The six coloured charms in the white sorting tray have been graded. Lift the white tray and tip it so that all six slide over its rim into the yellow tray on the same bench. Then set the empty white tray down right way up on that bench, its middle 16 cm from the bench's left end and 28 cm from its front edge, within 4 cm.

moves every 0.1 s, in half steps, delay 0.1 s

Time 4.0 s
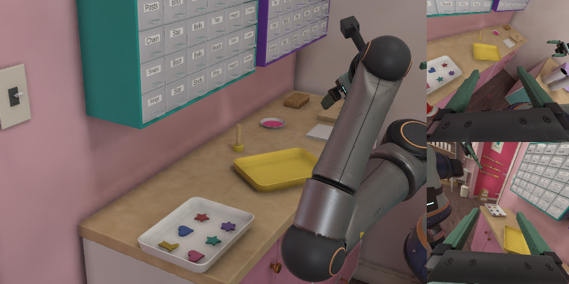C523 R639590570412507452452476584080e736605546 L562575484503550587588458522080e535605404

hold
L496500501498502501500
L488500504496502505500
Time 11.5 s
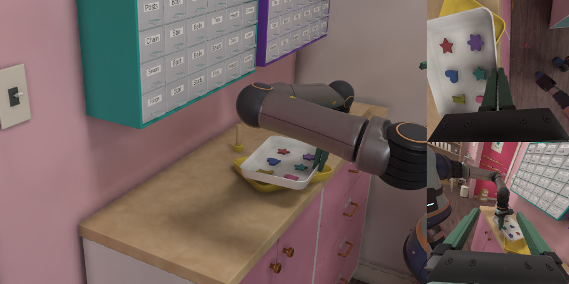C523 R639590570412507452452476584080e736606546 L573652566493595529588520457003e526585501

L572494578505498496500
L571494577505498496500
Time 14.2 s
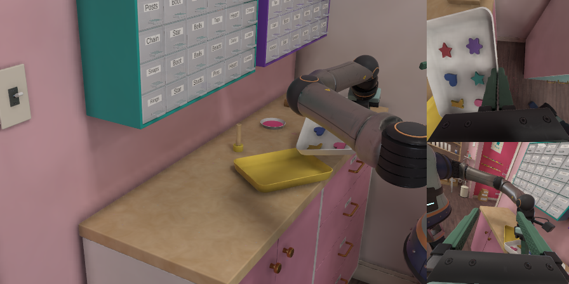C523 R639590571412507452452476584080e736606546 L609637607525583551593494464003e549589522

L486472491511500479500
L483474491513500478500
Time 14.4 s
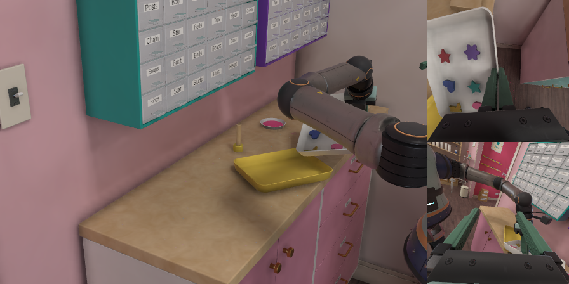C523 R639590570412507452452476584080e736606546 L607634606532578554592488464003e543590518

L479472489512500473500
L472468486513502470500
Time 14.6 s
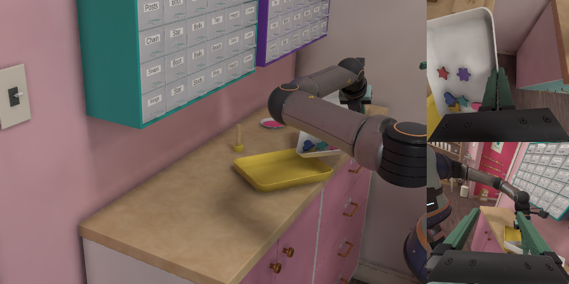C523 R639590571412507452452476584080e736606546 L605631604539572558591480463003e538593514

L465468484510502467500
L462472483509504466500
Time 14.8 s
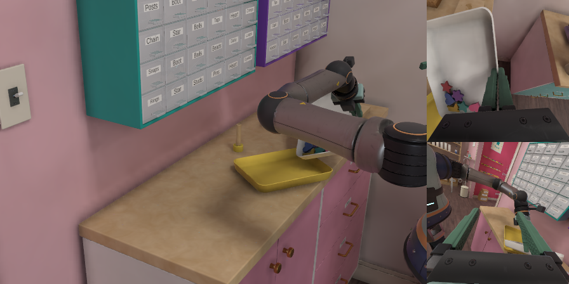C523 R639590570412507452452476584080e736606546 L602628603548564560587470461003e532596509

L461476485509504466500
L459478486509504466500
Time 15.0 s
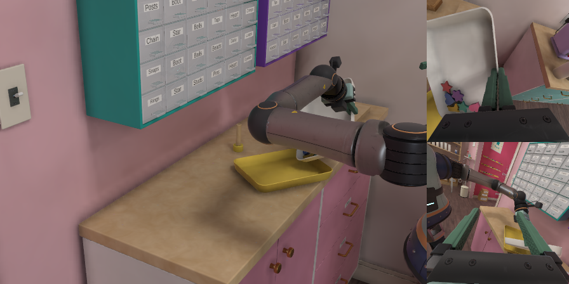C523 R639590571412507452452476584080e736606546 L598625601557554561582460459003e527600503

L458482487509504466500
L455486487509502466500
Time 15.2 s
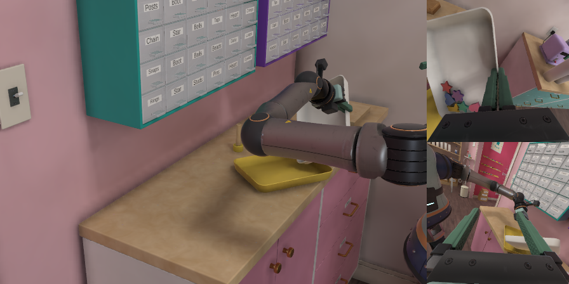C523 R639590570412507452452476584080e736606546 L593623599565544562575451456003e525605498

L455490487509502468500
L459490486511502472500
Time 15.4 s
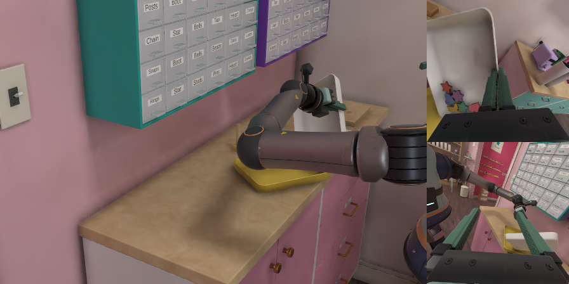C523 R639590570412507452452476584080e736606546 L588621598570534562568443454003e523610494

L465494487509500476500
L469496489507500480500
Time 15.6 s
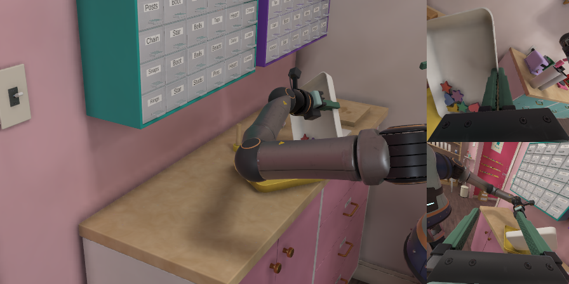C523 R639590570412507452452476584080e736606546 L584620596573524564562439451003e522615490

L474498489507500482500
L474500489507500482500
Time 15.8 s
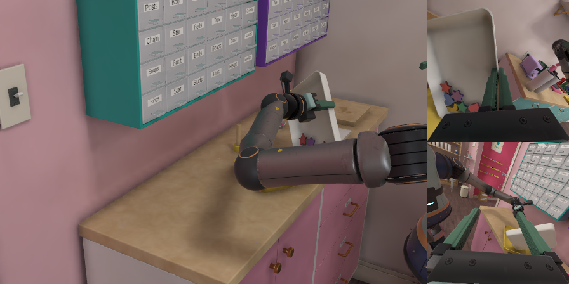C523 R639590570412507452452476584080e736606546 L581619595575517564558437449003e522617487

L473502488507502482500
L474504489505502484500
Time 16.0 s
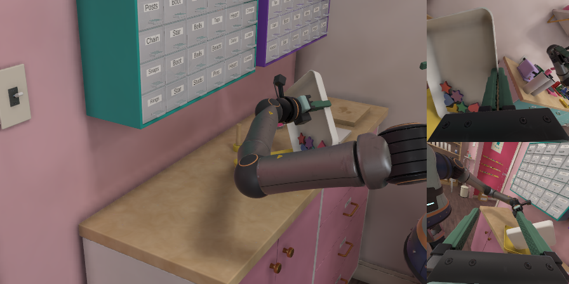C523 R639590570412507452452476584080e736606546 L578618594576510565554434447003e522620485

L474506489505500484500
L474508489505500484500
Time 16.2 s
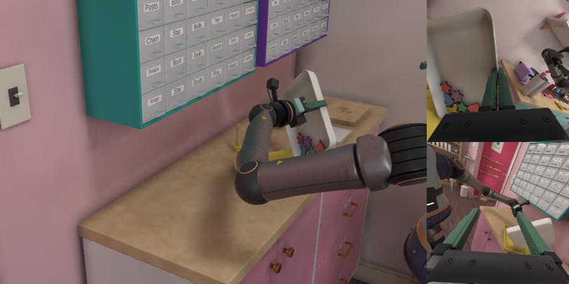C523 R639590570412507452452476584080e736606546 L575617592576504565550433446003e522623483

L474510489505502484500
L474510489505502484500
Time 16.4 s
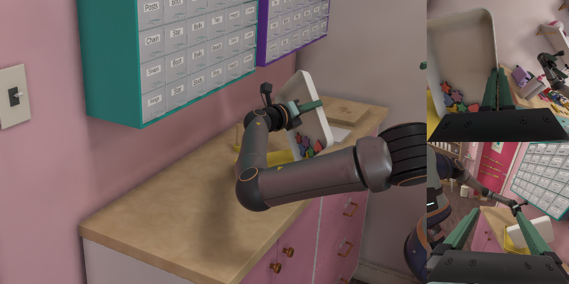C523 R639590570412507452452476584080e736606546 L571616591576498565546431444003e523625481

L473506488505502481500
L470502487507502480500
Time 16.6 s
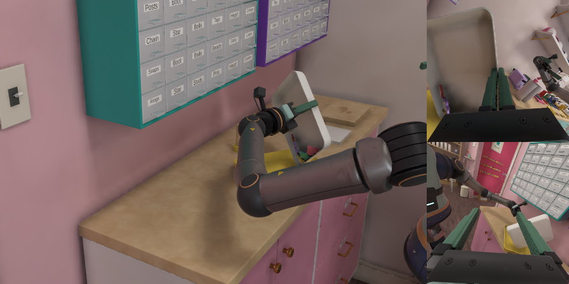C523 R639590570412507452452476584080e736606546 L568616590576491565541430442003e524628480

L466498485507502477500
L464492482509502476500
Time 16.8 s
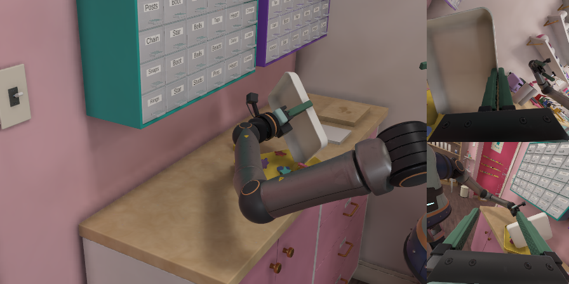C523 R639591571412507452452476584080e736606546 L564616588575483564535428440003e525631479

L464490482510500477500
L469490486510500480500
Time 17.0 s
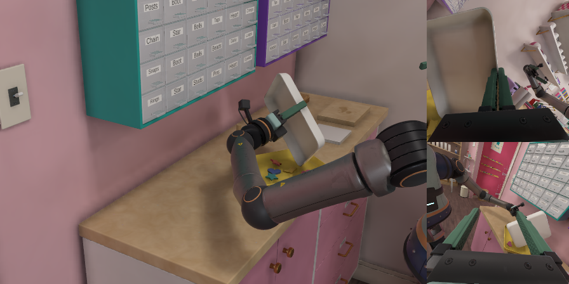C523 R639590570412507452452476584080e736606546 L559615586573474563529428437003e527633478

L477494490508502484500
L485496494504502489500
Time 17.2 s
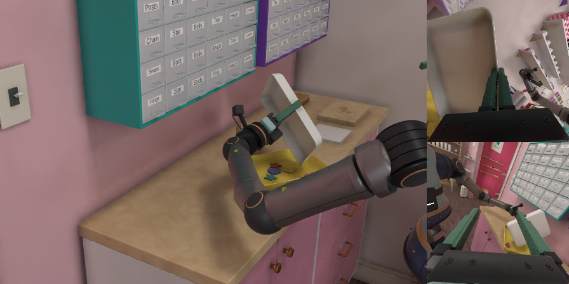C523 R639590571412507452452476584080e736606546 L556614585571468562524428435003e528635478

L495498496504500495500
hold
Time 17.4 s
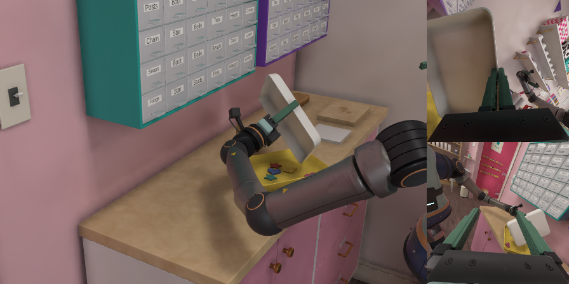C523 R639590570412507452452476584080e736606546 L556614585571466562522428435003e528636478

L502498499502500499500
hold
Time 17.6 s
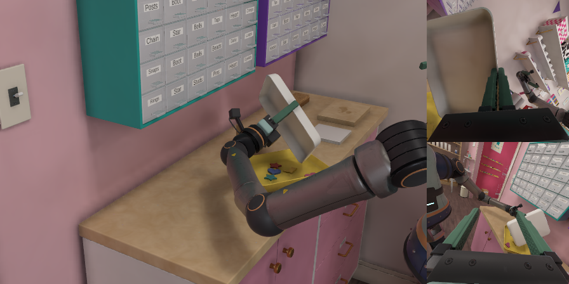C523 R639590570412507452452476584080e736606546 L556614584570465562522428434003e528636477

hold
L501496494500500503500
L501492484499500508500
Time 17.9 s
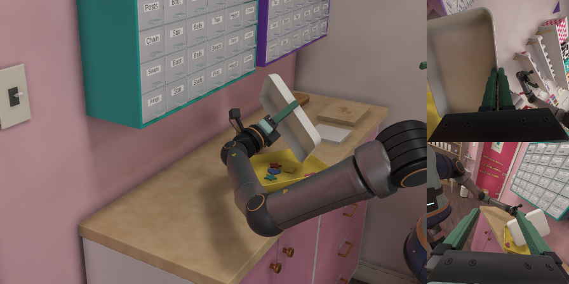C523 R639590570412507452452476584080e736606546 L556614584570465562522428435003e528636477

L502488473495502516500e470468467
L502486463493502520500
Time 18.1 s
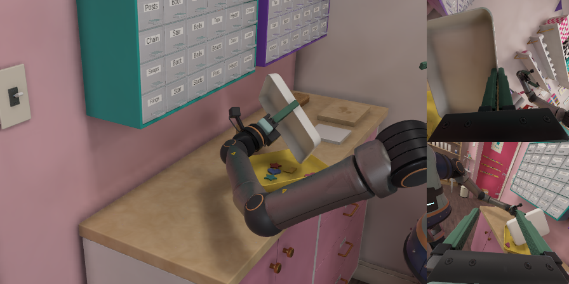C523 R639590571412507452452476584080e736606546 L556613582572469562525428436003e525632474

L502486453491502527500
L503488448489502531500
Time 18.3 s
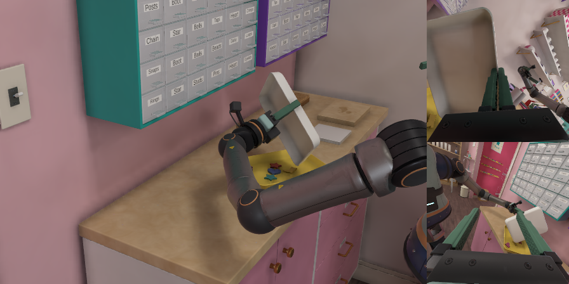C523 R639590570412507452452476584080e736605546 L556612578575478563531428438003e520627468

L503488445490502533500
L502492443490504533500
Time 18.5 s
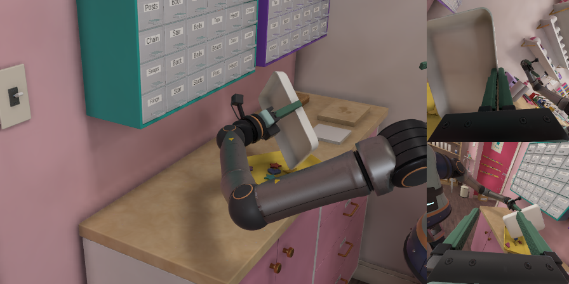C523 R639590570412507452452476584080e736605546 L556611572577491563540429442003e516619462

L499498446488504534500
L498502448488502534500
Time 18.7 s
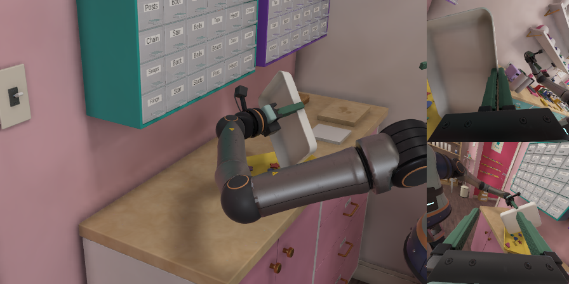C523 R639590570412507452452476584080e736605546 L557610566578504563548432445003e513611456

L495504451488502534500
L491508454488504534500
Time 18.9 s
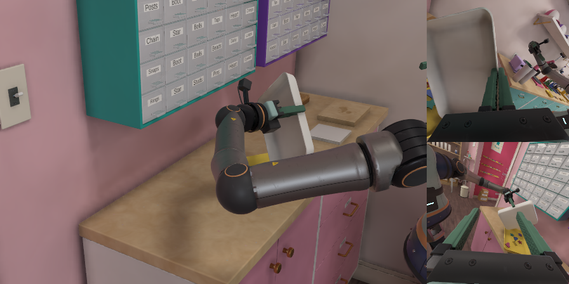C523 R639590570412507452452476584080e736605546 L556611560577517562556436448003e512603451

L486510458490504533500
L484512459490504533500
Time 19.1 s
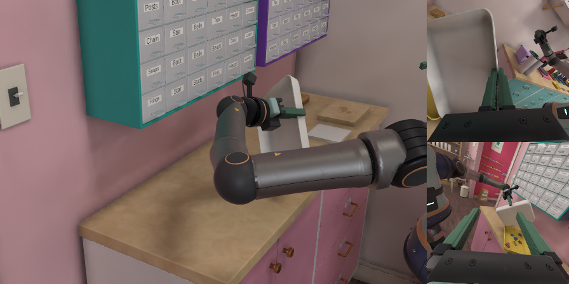C523 R639590570412507452452476584080e736606546 L555612556574530560564441450003e512597448

L483514461489504536500
L478518464489502536500
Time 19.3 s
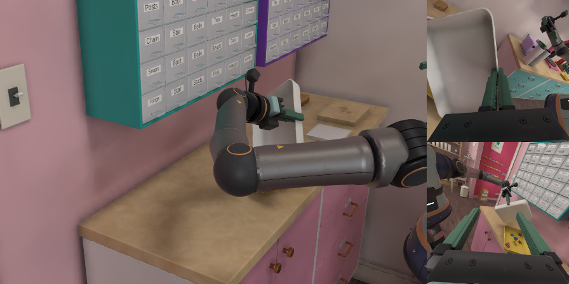C523 R639590570412507452452476584080e736605546 L553614551571542557570447452003e512593445

L476524465489502536500
L473528468490504533500
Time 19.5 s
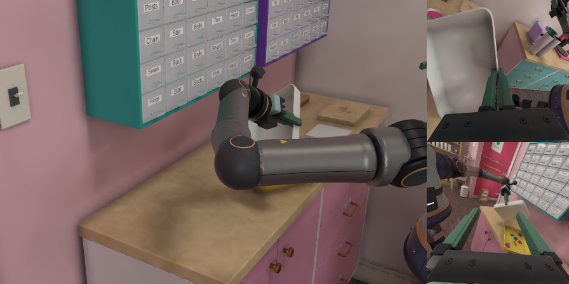C523 R639590570412507452452476584080e736605546 L551616547564554555577455454003e512589443

L470532467491504534500
L466536468489504536500
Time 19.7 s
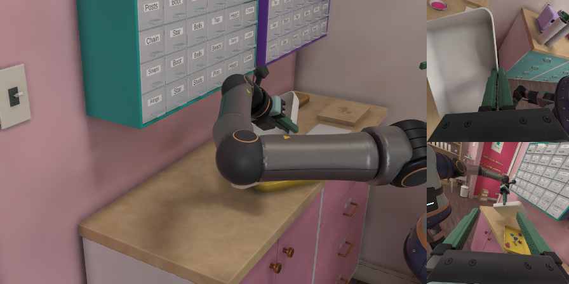C523 R639590570412507452452476584080e736605546 L548619544558564551581463454003e513586441

L464540469489504536500
L458544471489502536500
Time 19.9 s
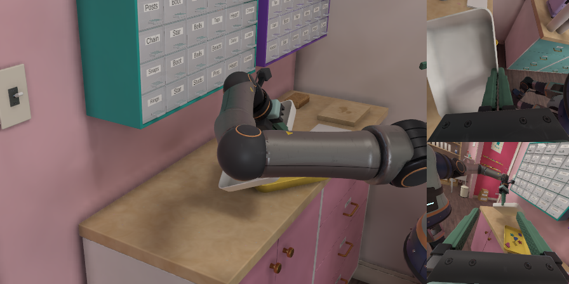C523 R639590570412507452452476584080e736605546 L544624540549573548585472455003e513584440

L451548469489502536500
L444550470491504534500
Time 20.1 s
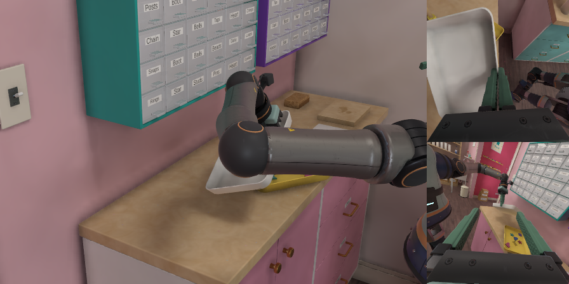C523 R639590570412507452452476584080e736605546 L539629537539581544588482455003e514581439

L437554473491504534500
L426558476489504536500
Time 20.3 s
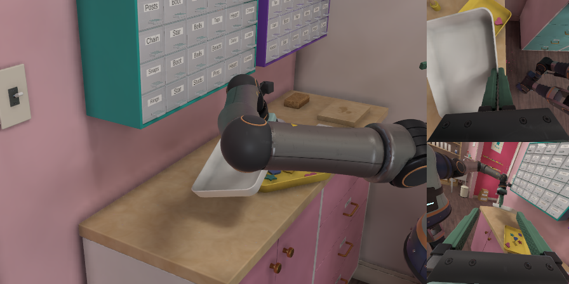C523 R639590570412507452452476584080e736605546 L533635534529587541588491454003e515579438

L413560478491504534500
L405558481493504530500
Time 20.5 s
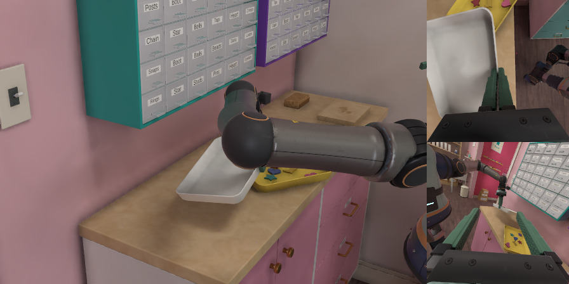C523 R639590570412507452452476584080e736605546 L525641531518591536588501453003e515578439

L403552488493502528500
L402550494494502525500
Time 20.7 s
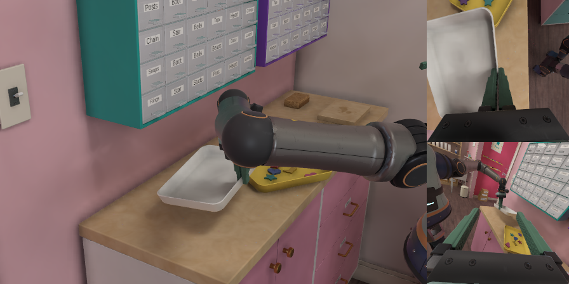C523 R639590570412507452452476584080e736605546 L514648529509594534587509451003e514580440

L406548496496502521500
L412548494497502520500
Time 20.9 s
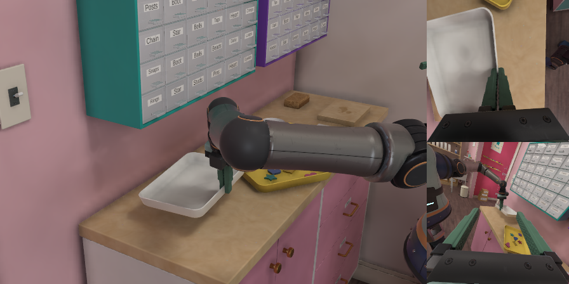C523 R639590570412507452452476585080e736605546 L503653529502595531585515450003e513584441

L432546496498502517500
L450546498498502511500
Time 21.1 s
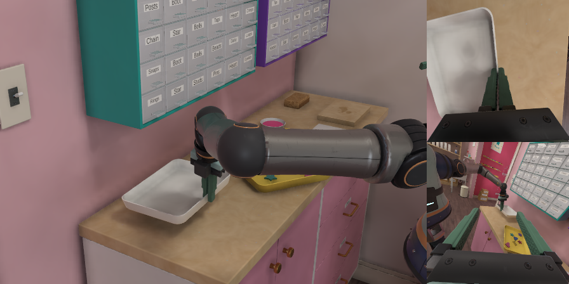C523 R639590570412507452452476584080e736605546 L494658528496595530584520449003e512587443

L474540499499500506500
L493534500
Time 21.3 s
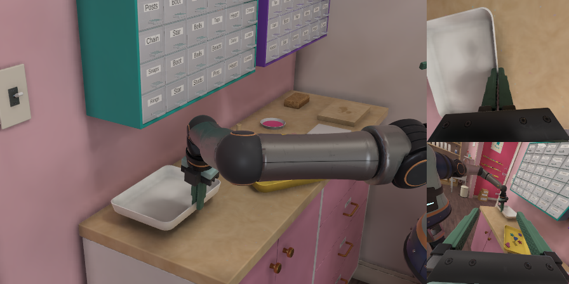C523 R639590571412507452452476585080e736605546 L490664528494595529583521449003e512591444

L500524503
L501518502
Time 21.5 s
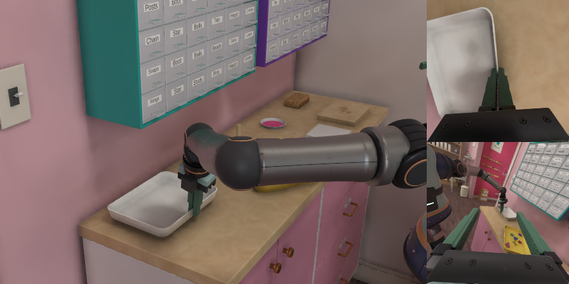C523 R639590570412507452452476584080e736605546 L490667528493595529583522449003e512593444

L500508500
L500508497501500502500
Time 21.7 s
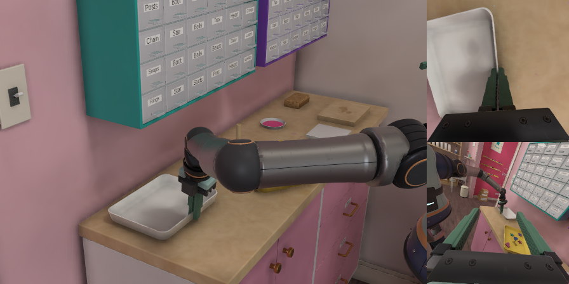C523 R639590570412507452452476584080e736605546 L490668529493595530583522449003e512593444

hold
hold
